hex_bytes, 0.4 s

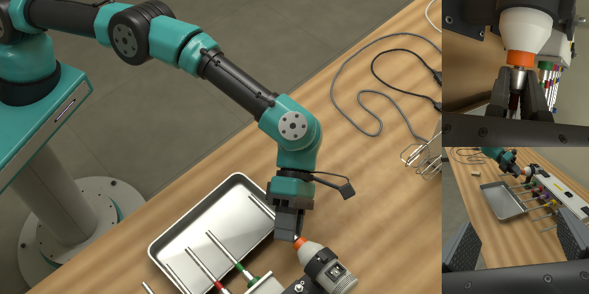R -482 689 331, 96 21 18, 24 -31 -92, 94. L 24 884 398, -19 47 -86, -43 -83 -35, 17. Camera 978, -9 82 56, 99 11 0

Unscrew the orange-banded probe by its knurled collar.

8017FF8038018008000008038067F472B7F2778A9D
